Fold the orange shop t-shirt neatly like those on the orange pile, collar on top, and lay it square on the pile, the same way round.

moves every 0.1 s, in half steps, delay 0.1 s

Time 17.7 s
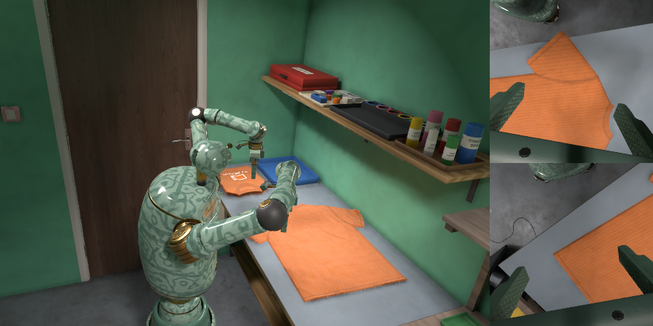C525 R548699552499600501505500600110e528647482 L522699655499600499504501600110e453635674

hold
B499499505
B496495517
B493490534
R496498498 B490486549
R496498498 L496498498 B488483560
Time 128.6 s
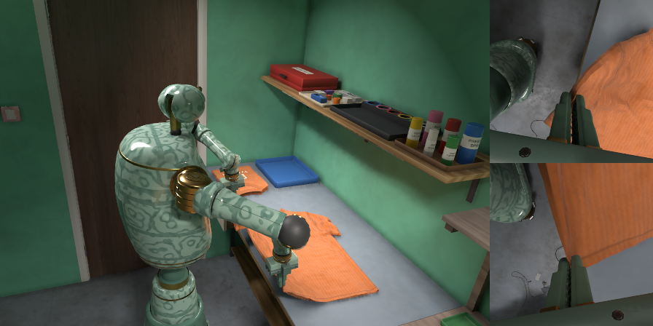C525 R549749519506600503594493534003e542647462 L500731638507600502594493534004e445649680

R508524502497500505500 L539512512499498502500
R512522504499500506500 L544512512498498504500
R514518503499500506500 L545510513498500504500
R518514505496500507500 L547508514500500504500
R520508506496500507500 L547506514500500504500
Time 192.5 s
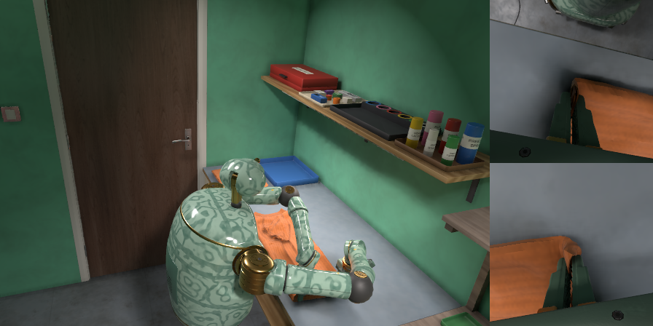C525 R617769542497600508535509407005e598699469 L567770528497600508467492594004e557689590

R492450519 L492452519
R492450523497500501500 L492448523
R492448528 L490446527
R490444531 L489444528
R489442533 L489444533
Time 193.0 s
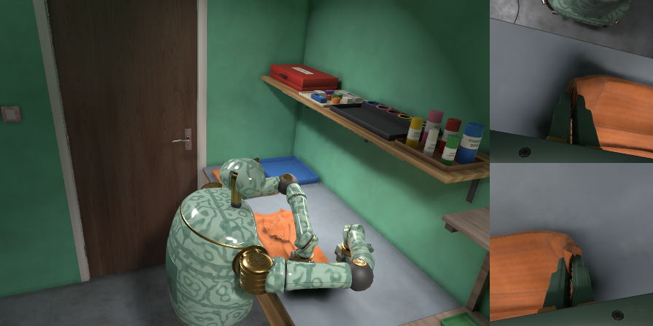C525 R615755548497600507535508407005e598691475 L565756534497600508467492594004e555678598

R488442535 L488442536
R488444539 L487442538
R487444541 L487444538e479466539
R487446541 L486446540
R487448541 L486450543500500500500
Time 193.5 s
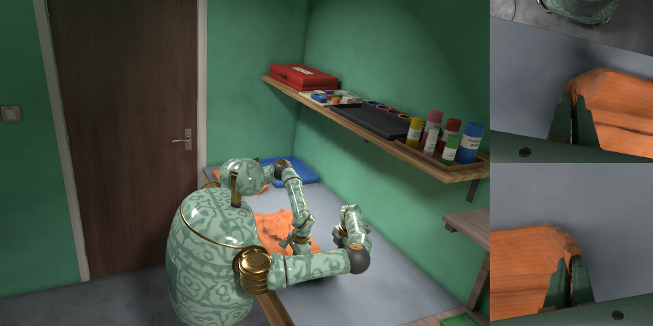C525 R611740559497600507535508407005e596683485 L562741545497600508467492594004e549667609

R486452543498500499500 L487452541
R486454543 L486454540498500499500
R487458541498500499500 L486456540
R487460541 L486460540
R488464539498500499500 L487464538500500500500
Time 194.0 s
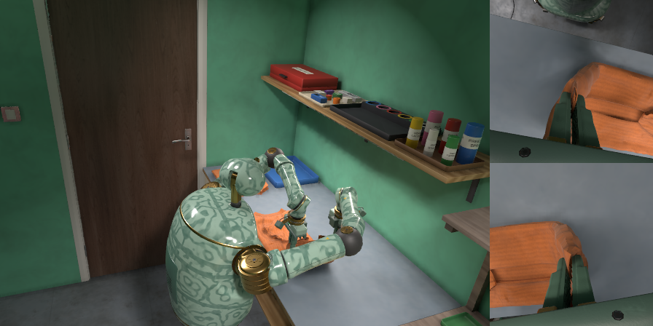C525 R608728570497600506535506407005e592676497 L559729556498600506466493594004e540659621

R488466535 L488468536498500499500
R489470533499500497500 L489472533
R491476529 L489476528e478498529
R493486517 L493484517e487502520
Le495498504
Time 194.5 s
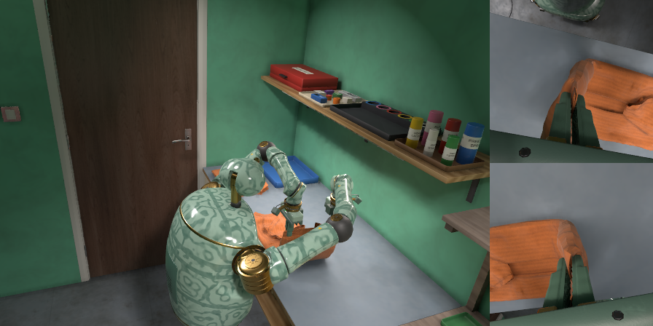C525 R606721578498600505535505407005e587672506 L556722564498600505466495594004e533657629

R501498498500500500500 L501498498500500500500
hold
hold
hold
hold
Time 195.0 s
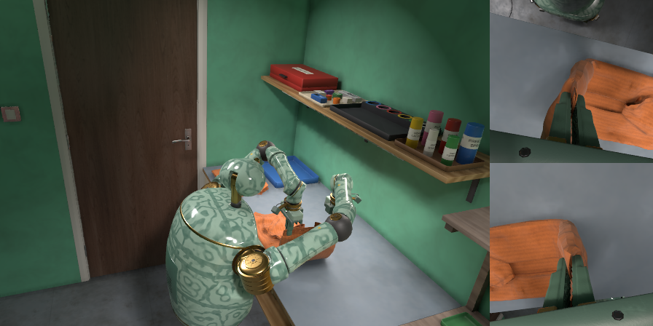C525 R606721578498600505535505407005e587672506 L557722564498600505466495594004e533657629

hold
L498500499
hold
B500502500
B501510500
B501520500
B502530500
B503539500
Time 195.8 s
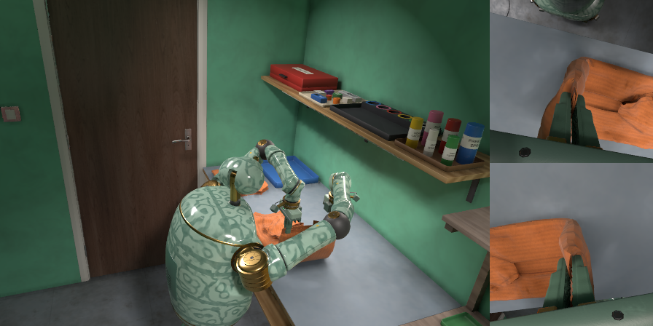C525 R604721585498600505535505407005e585672514 L554722571498600505466494594004e531657636

B503548500
B503554500
B504558500
B504560500
B504560500
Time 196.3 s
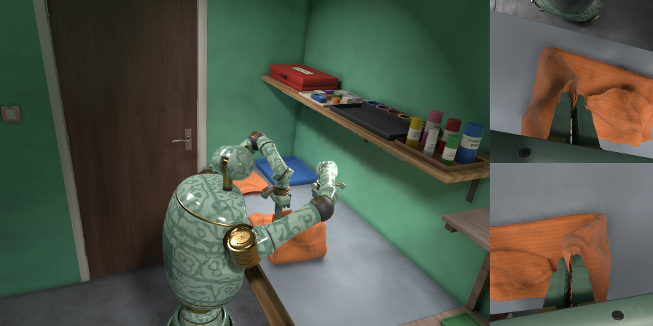C525 R595721614498600505535505407005e577672542 L546722600498600505466495594004e523657665

B504558500
B503554500
B503549500
B503542500
B502533501
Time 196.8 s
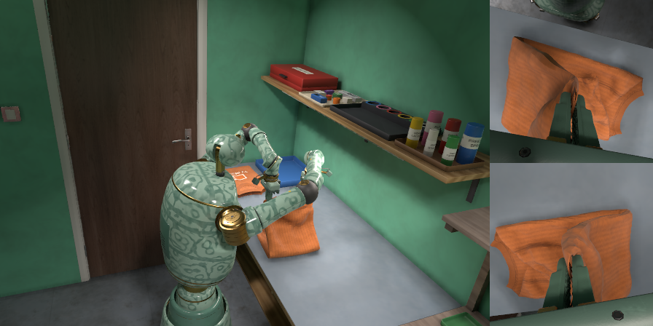C525 R587721641498600504535505407005e569672569 L538722627498600505466495594004e515657692

B501524501
B501514500
hold
hold
hold
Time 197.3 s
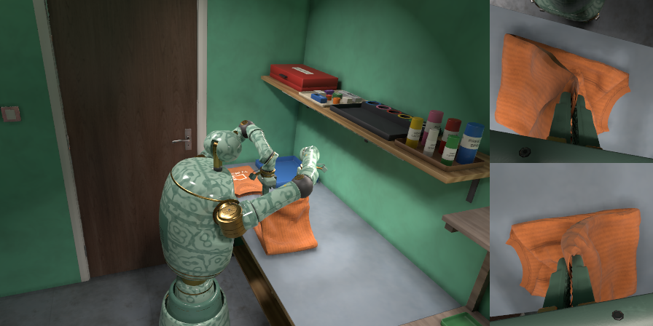C525 R586721648498600505535505407005e567672576 L536722633498600505466495594004e513657698

hold
hold
hold
hold
hold
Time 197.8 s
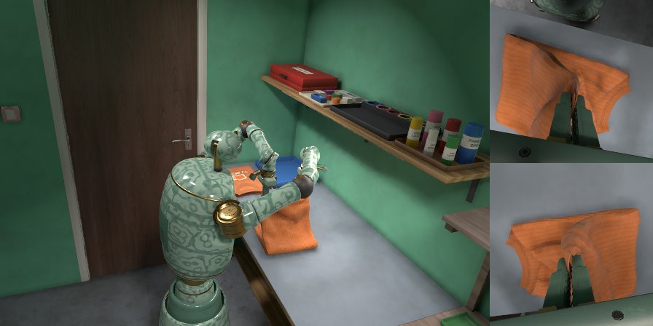C525 R586721648498600505535505407005e567672576 L536722633498600505466495594004e513657698

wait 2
R500498496 L500498496 B500501500
R500498491 L500498491 B501503501
R502498488 L501500489 B501504502
R503500486 L502500488 B501505502
R502500483500502500500 L502498483500502500500 B501507502
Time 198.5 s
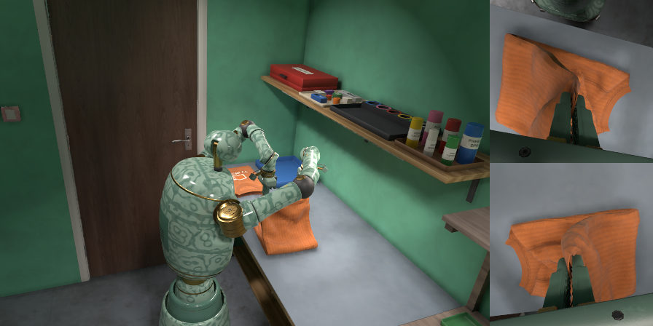C525 R586721647498600505536505407005e568672575 L537722633498600505466495594004e514657698

R503498477 L502498479 B502508503
R504498475 L502500479 B502509504
R506498472500502500500 L504500475 B502511504
R505498469 L504498471498502499500 B502512504
R505498469 L503498470 B502512505
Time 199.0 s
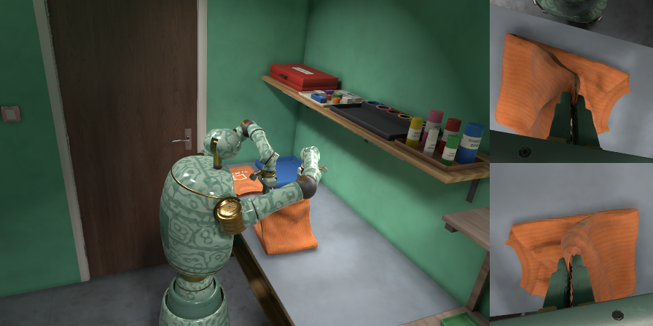C525 R586721647498600505535505407005e570671574 L536722633498600505466495594004e515656699

R507500465500502500500 L506498467500502500500 B503513505
R507500461 L507498465500502500500 B503514505
R508500459500502500500 L507500465500502500500 B503515505
R506498458 L506500463500502500500 B503516506
R506498458497502501500 L505498460500502500500 B503516506
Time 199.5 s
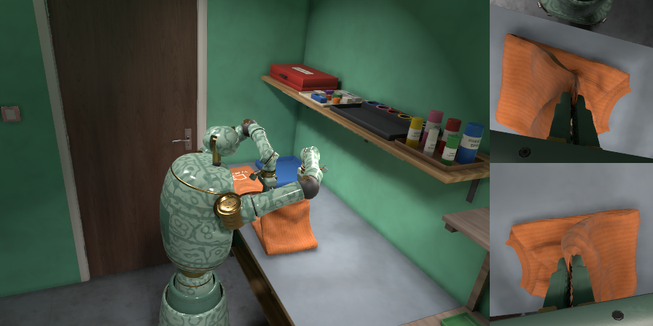C525 R586721647499600505536506407005e572671574 L536722633498600505466494594004e516655699

R509500457497504501500 L505498460500504500500e518506466 B503516506
R507500456 L507498461 B503516506
R508498455500502500500 L507500461498502499500 B503516506
R507498456500502500500 L505498460498502499500 B503516506
R509498457500502500500 L505498460 B503516506
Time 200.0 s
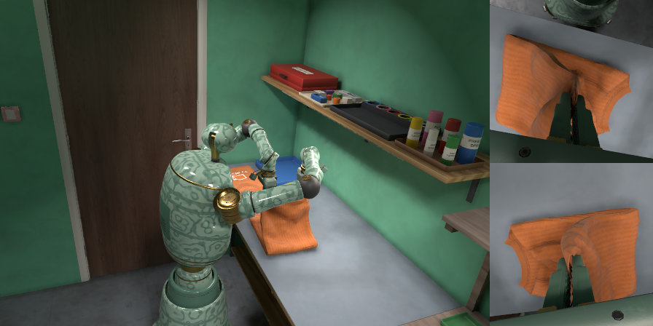C525 R585721647498600505535505407005e573671574 L536722633498600505466495594004e516656699

R509498457500502500500 L506498463500502500500 B504516506
R508498459500502500500 L506500463500504500500 B504516506
R507500461500502500500 L507500465 B503515505
R506500463 L506498467 B502514505
R505498464500502500500 L504498466 B502513505
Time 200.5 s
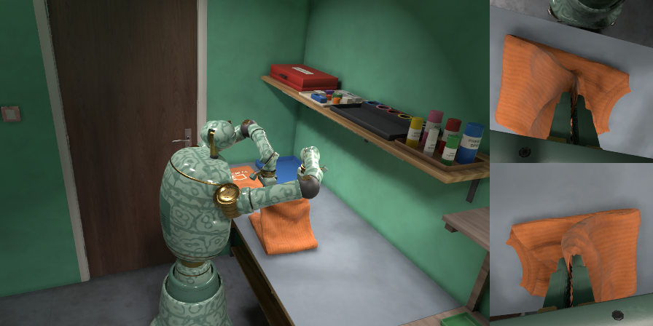C525 R586721648498600505536505407005e573671574 L536722633498600505466494594004e515656699

R506498467 L503500468500502500500 B503513505
R507498470498502499500 L505500473 B503512504
R505500473 L505498478498502499500 B502510504
R502498474500502500500 L503498477 B501509503
R503498477 L502498479500502500500 B501508503
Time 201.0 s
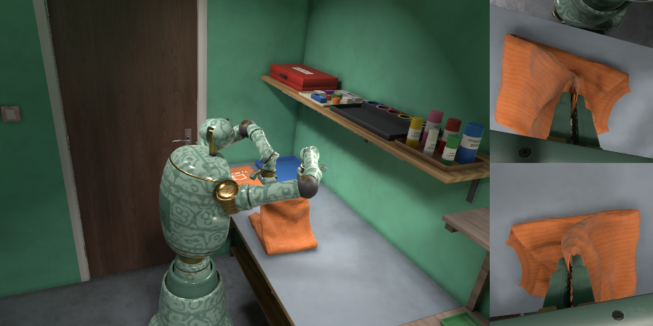C525 R585721648499600505536505407005e571671575 L536722633498600505466495594004e513657699

R502498483 L500500482 B502507502
R502498488 L502500488 B502506502
R501498489 L500500491 B501504502
R500498491 L498498495 B500502501
R500498496500502500500
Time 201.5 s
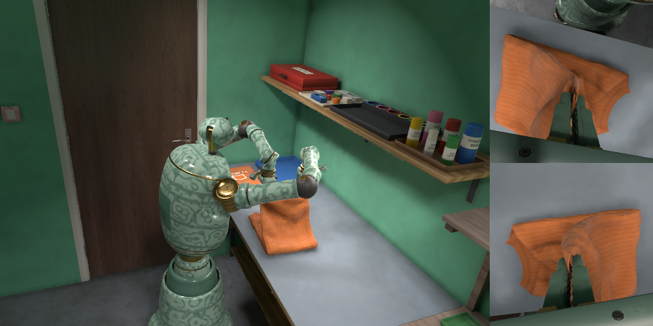C525 R585721648499600505536505407005e571671575 L536722634498600505466495594004e513657699

hold
L500500500
hold
hold
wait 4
R495506509496500498500 L495506509496500498500
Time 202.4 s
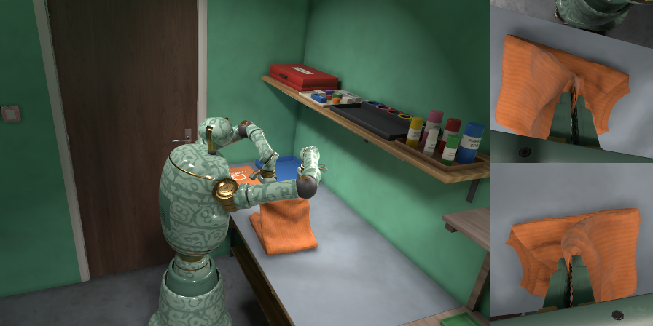C525 R586721648498600505535505407005e571671575 L536722633498600505466495594004e513657699

R491516520495500497500 L493516521495500497500
R489520528492500498500 L491520529492500498500
R491522529490500497500 L489522528490500497500
R491526529489500494500 L489526530490500497500
R489528530489500494500 L489528533490500497500
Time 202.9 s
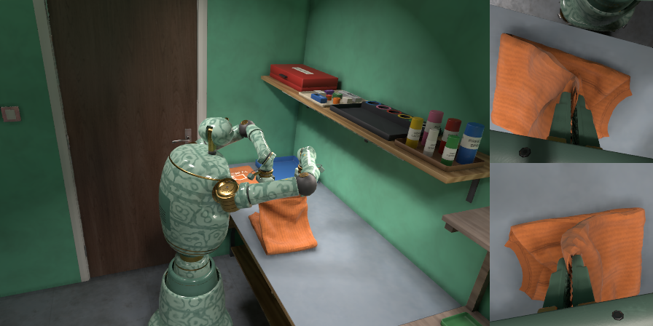C525 R584726654501600498535498406005e572672585 L534727639501600498466502594004e513661711

R488528532488500496500 L490530536488500496500
R488530535488500496500 L490532536489500494500
R488534536489500494500 L488534535489500494500
R488536535488500493500 L488536535487500495500
R488536535487500495500 L488538536487500495500
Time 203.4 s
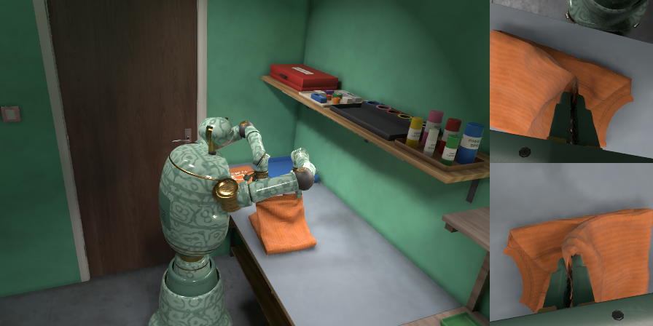C525 R581735663505599487535486407005e571674601 L531736649505599487466513593004e511669727

R488538536487500495500 L488540536487500495500
R488540535487498495497 L488540535487500495500
R489540533488498493500 L490542536487500495500
R489540530488500493500 L491542534487500495500e472560557
R489538530487500495506 L490542531487500495500e468562551
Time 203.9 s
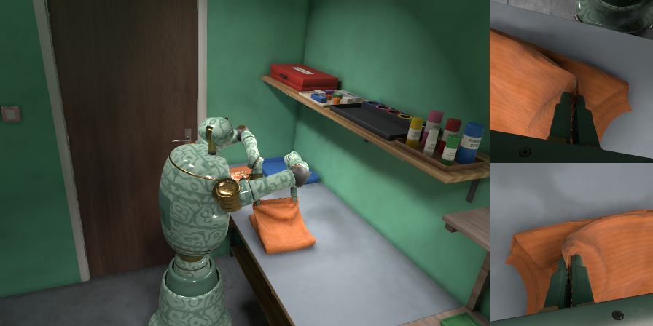C525 R578746672510596474534472410004e567679618 L529747658509596474468527591004e505683743

R491538529488500496500 L489540530488500493500e464556547
R492538528489500494506 L489540528489498494500e462552546
R491538525489500494500 L492540528488500496500
R491536525489500494500 L493536526488500496500
R492534523489500494500 L492534523491500495500
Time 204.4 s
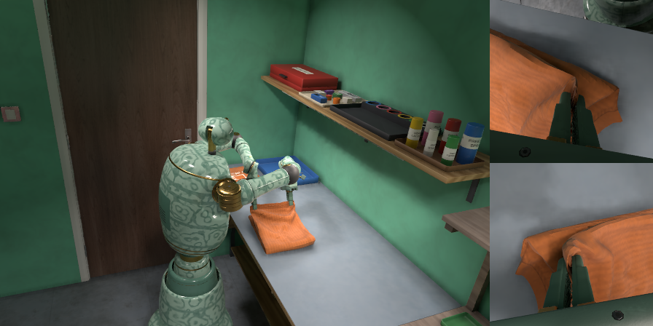C525 R576757680513592463533461414004e560687633 L526758666513592463469539587004e494697755

R494530520491500495500 L493532521491500495500
R494528515492500498500 L495530518492500498500
R495524513492500498500 L494526515492500498500
R495514509 L495516509
hold
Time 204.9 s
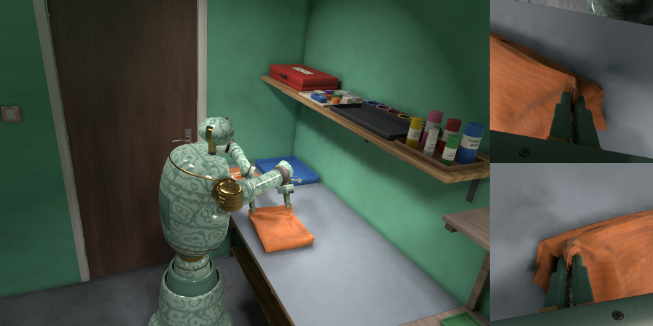C525 R574765685515588456531453417004e552693642 L525766671516588456470547583004e486706760

hold
L501498498
L500498500
hold
R499502502498498499500 L499502502498500499500
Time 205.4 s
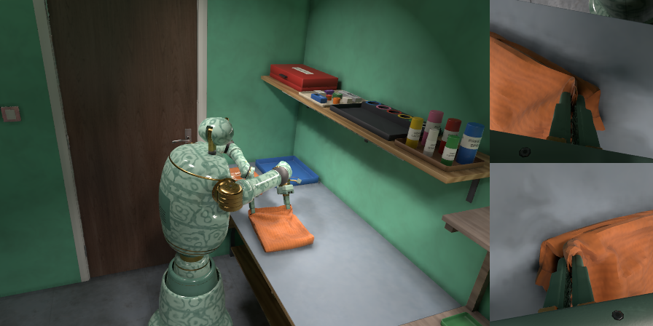C525 R574765685516588456531453417004e552693642 L525767671516588456470547583004e486706760

R501504503496498498500 L498504504496500498500
R500506504495500497500 L498504504495498497500
R500504504495500497510 L498502504496498498510
R496498507498500499509 L498500508498500499509
R494494511500500500512 L496496512498500499512
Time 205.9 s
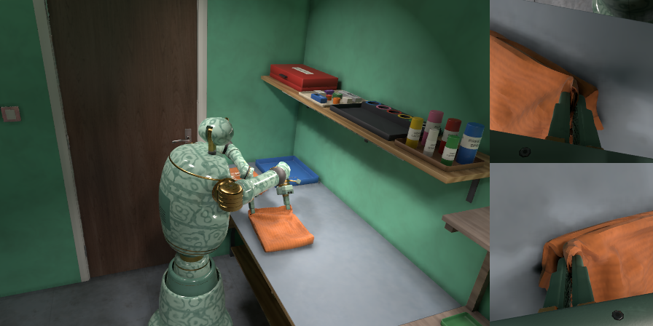C525 R574766686517587453531450419014e548696645 L525767672517587453470550582014e483707762

R494492515 L495492513500500500500
R494490515500500500506 L494490515500500500505
R494492515 L494490515502500501500
R495492518504500500500 L493492517504500502500
R494490520508500502500 L494490520506500501500
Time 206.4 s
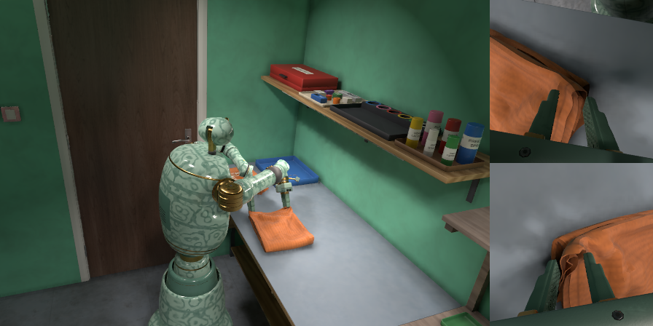C525 R573765690517587453531450419031e544697649 L523766676517587454470549582031e479705764

R493486517508500502500 L493486517510500503500
R496478512510500503500 L494478511511500506500
R498470508513500505503 L497470505512500507503
R498462504515500506500 L499460502515500506500
R498458499517500507500 L498456499516500504500
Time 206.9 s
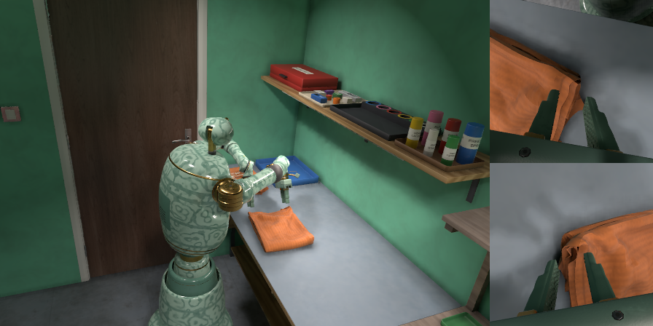C525 R572759694514592462533460414034e548691645 L522760680514592462468540586034e482696764

R500458496515500506500e540470455 L498458495515502506500
R501464494513500505500 L499464493513500505500
R500480496 L501480494507500504500
R499492497 L501494498
L500498500500500500500
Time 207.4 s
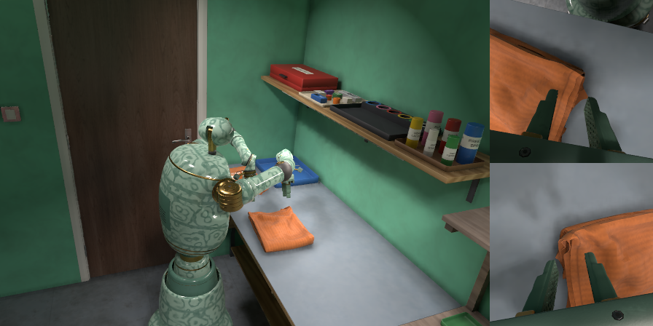C525 R572750693510596472534470411034e555685638 L523752679510596472467529590034e488687760

hold
R498498499502500501500
hold
R500500500500500500500
hold
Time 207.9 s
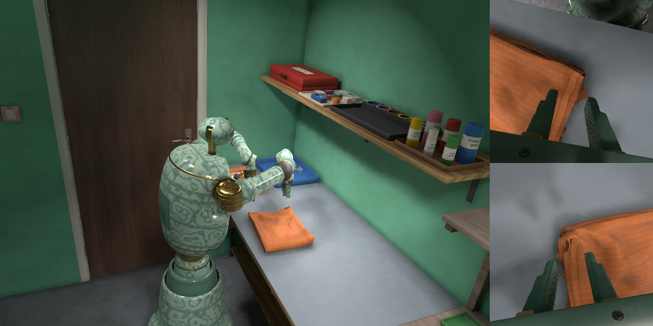C525 R572750693510596473534471411034e555685638 L523752679510596472467529590034e488687760

hold
hold
B498497503
B496491507
B492484512
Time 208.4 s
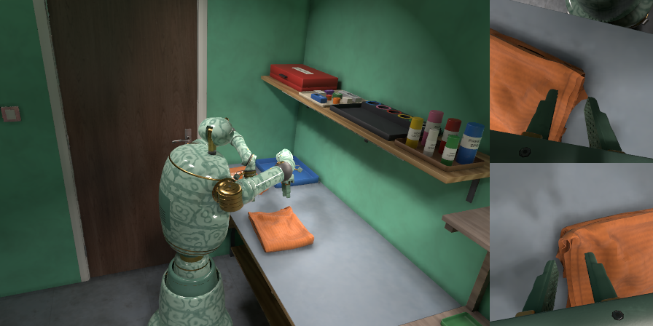C525 R571751693510596472535471411034e555685637 L522752678510596472466530589034e487687758

B489477517
B486471522
B484466526
B482461530
R499498497 B480456534
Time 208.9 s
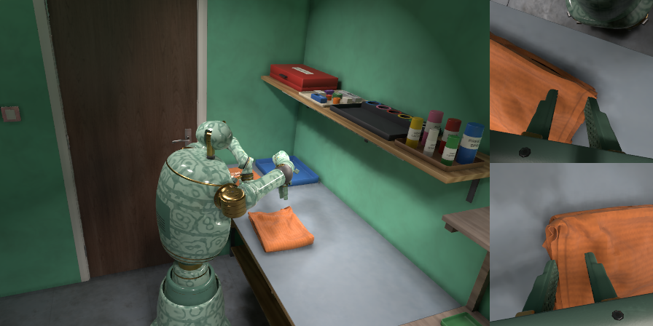C525 R566751685513596474543471414034e555685628 L518752666513596473459529586034e476687743

B479452536
B478450538
B476448540
B475446541
B476446541
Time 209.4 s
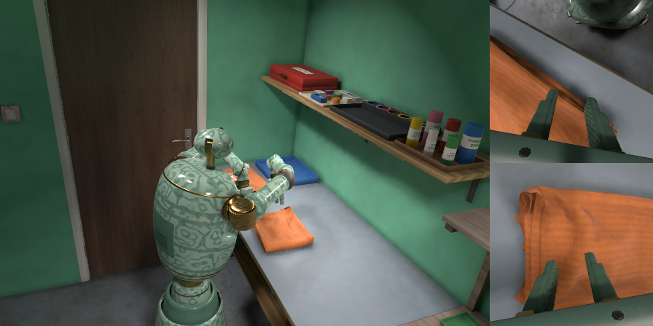C525 R559750671516596476555471421034e556685613 L514752645516596476447529579034e462687715

L500500500 B476446541
B477448540
B478450538
B479453536
B480456533
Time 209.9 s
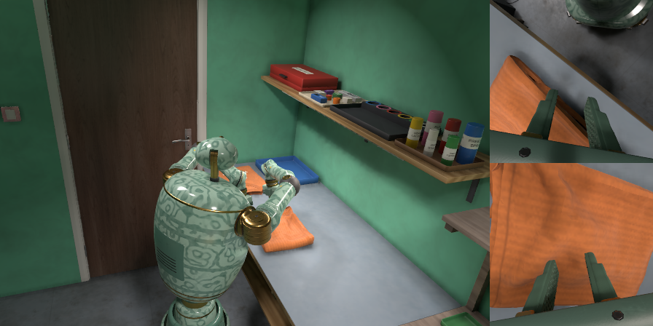C525 R554750656520596479566471430034e560685599 L514752624520596478435529571034e451687686

B482461529
B484467526
B487472522
B489478517
B492485512
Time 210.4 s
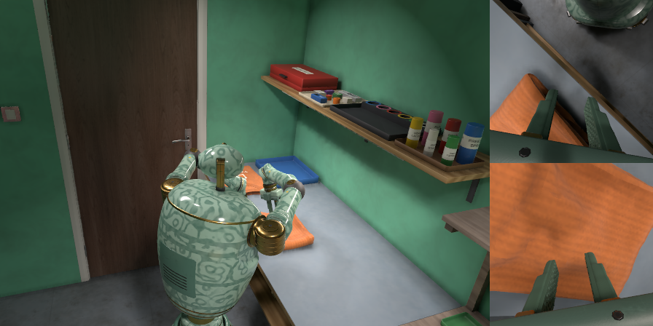C525 R552750647522596481572471437034e563685590 L515752611522596480429529564034e447687667

B496491506
hold
hold
hold
hold
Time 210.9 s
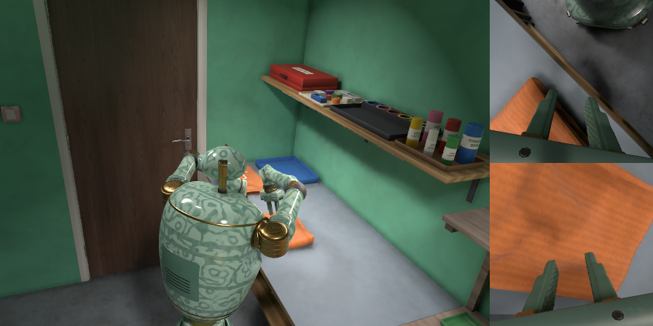C525 R552751646522596481572471438034e564685589 L515752610522596480429529564034e447687664

hold
hold
R510500490504504502500 L508500498504504502500
R521502482509510505503 L516502495509510505503
R531504476511514508500 L524504493510514507500
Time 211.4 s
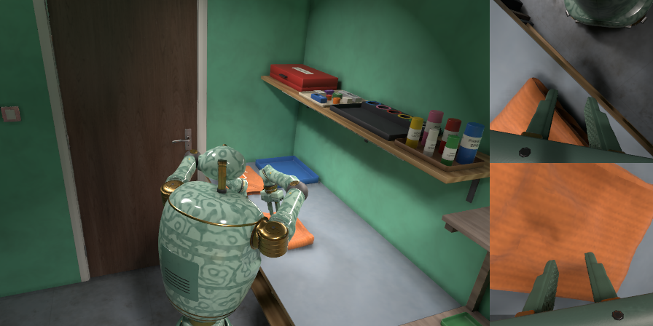C525 R554751644520596483571474434037e569685587 L517752609520596483431526567037e450686664

R535506473511514508500 L527504492511514508500
R537504472511516508500 L528504494511514508500
R539504469513518509504 L531504494513516509504
R543506466513518509500 L533504493515518510500
R544506464513518509503 L534504491515518510503
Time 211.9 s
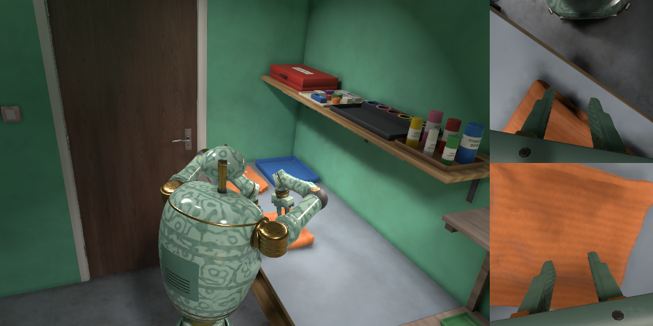C525 R565752636510599492561488422041e588687575 L525754608509599492440512579041e467682659

R544506464514520512500 L534506491516520508500
R546506465514520512500 L536506492516520508500
R546506465515518510500 L536504492515518510500
R545504467515518510505 L535504494513518509504
R542504468513518509500 L532504494513518509500
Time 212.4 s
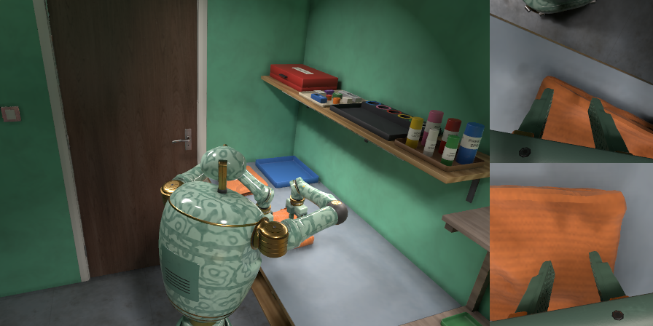C525 R578754627500600506546505411049e603692557 L535755606500600505455495589048e483680650

R541504470513518509500 L531504494514516507500
R538504470511516508500 L531502494514516507500
R535502473511516508503 L528502494511516508504
R530504477510514507500 L524502497511514506500
R525502482509510505500 L518502496509510505500
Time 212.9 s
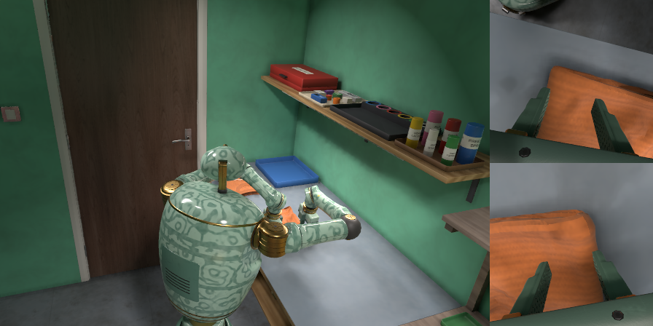C525 R588755620494598517531518407052e610696541 L543757605494598517469482593052e494680640

R515500488505506503500 L511500497505506503500
hold
hold
hold
R503506499500500500497 L501506498
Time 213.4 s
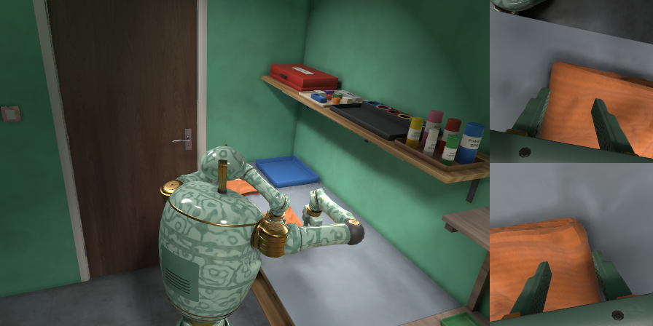C525 R590755618493598520528521406052e611697537 L545757605493598520472479594052e495680638

R505514496 L503514495500500500497
R506520494500500500497 L503520495
R505522496498500499497 L505522496
R504524497498500499497 L502524496
R501526498500500500496 L501526498
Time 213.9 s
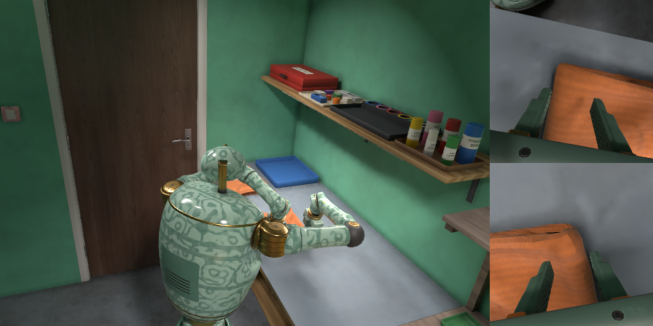C525 R591761617493598519528520406044e611700537 L546762604493598520472479594049e497684637

R501526498 L500526500
R501526498 L498526499
R497526501 L498524499501498498500
R497524501 L499524502
R499520502 L499520502
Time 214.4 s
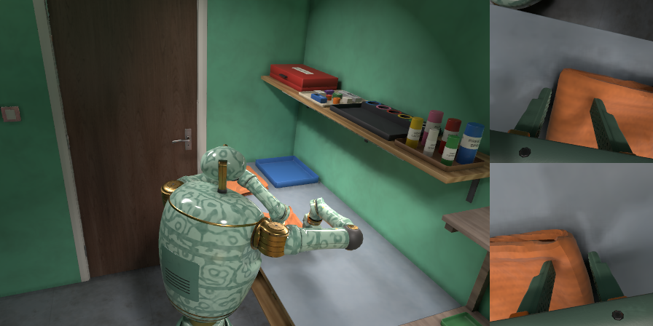C525 R591768617493598519528520406042e611704537 L546769604493598520471479593049e498688637

R499516502 L499516502
R497508501 Le498516504
R498502499 L498502499
hold
hold
